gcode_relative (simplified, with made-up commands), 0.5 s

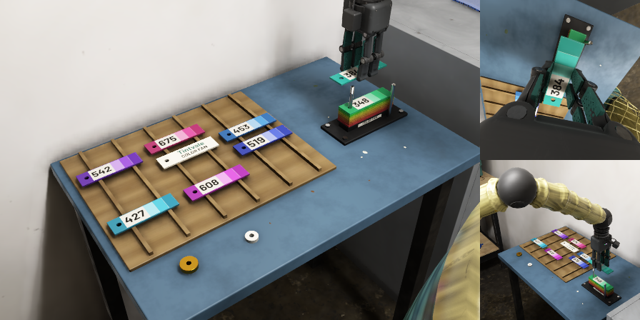R 664 -681 925, 0 1 -100, -98 19 0, 35. Base. Camera 133 187 1500, 55 -53 -64, -71 -70 -3

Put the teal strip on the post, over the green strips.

G91 G1 X-15.0 Y-13.9 Z-11.4 A0.0 B0.0 C0.0 S27.4
